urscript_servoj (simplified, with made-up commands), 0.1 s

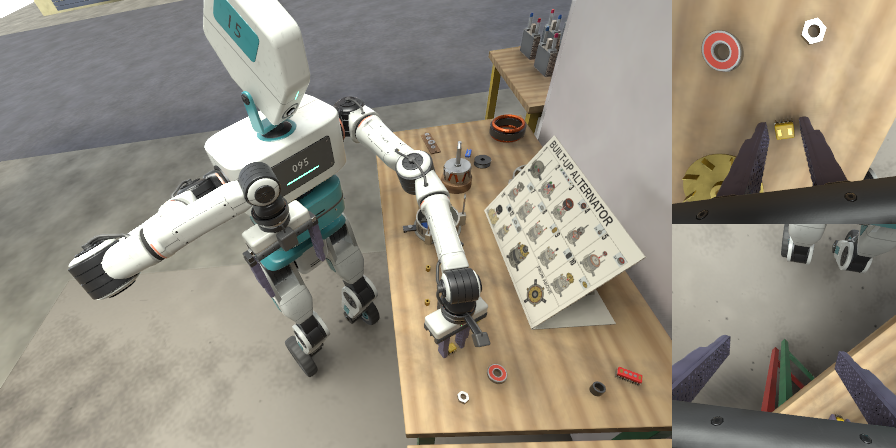R joints 119 46 -89 121 -61 98 -103, 332 -168 254, 0 0 -100, 0 100 0, 128. L joints 88 -6 -107 30 -77 80 22, 611 40 22, 0 0 -100, -22 -98 0, 38. Torso joints 373. Base. Camera 837 -313 887, -62 34 -71, 61 78 -16
right: servoj([2.0775, 0.8110, -1.5459, 2.1134, -1.0655, 1.7172, -1.7963])
right: rq_move(0)
left: servoj([1.5285, -0.0985, -1.8616, 0.5158, -1.3370, 1.3918, 0.3792])
left: rq_move(179)
set_torso([0.373])
set_base([0.000, 0.000, 0.0000])

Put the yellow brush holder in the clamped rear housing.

left: servoj([1.5271, -0.0970, -1.8625, 0.5203, -1.3384, 1.3879, 0.3820])
set_base([0.000, 0.000, 0.0002])
